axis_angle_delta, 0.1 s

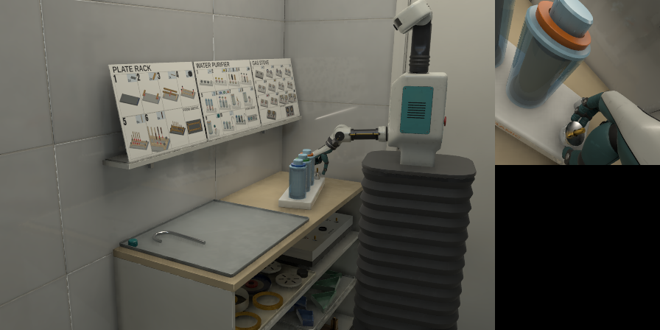R 427 -500 75, 0 -1 -100, 100 9 0, 38, tips 16 20 124, 24 74 125, 6 74 124, -10 42 58, -21 40 53. Base. Camera -51 1721 654, 35 -91 -24, -93 -36 0

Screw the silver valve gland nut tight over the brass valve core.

position: 0.0 -0.1 0.0; rotation: 0.03 0.01 1.00 19.0; gripper: 3.8; thumb: 0.0 0.1 0.0; index: 0.0 0.0 0.0; middle: 0.0 0.0 0.1; ring: 0.0 -0.1 0.2; little: 0.0 0.0 0.0
base: 0.0 0.0 0.0
